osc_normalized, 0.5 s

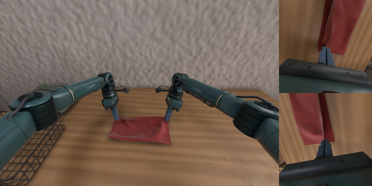R 567 -142 847, -24 22 -95, 97 -4 -25, 2. L 574 122 843, -26 -19 -94, -96 3 26, 2. Base. Head 0 34. Camera 118 0 1312, 83 0 -56, 0 -100 0

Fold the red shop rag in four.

[0.029, 0.001, -0.053, -0.010, 0.009, 0.000, 1.00, 0.028, -0.001, -0.053, 0.006, 0.015, -0.009, 0.96, 0.000, 0.000, 0.000, 0.000, 0.000]
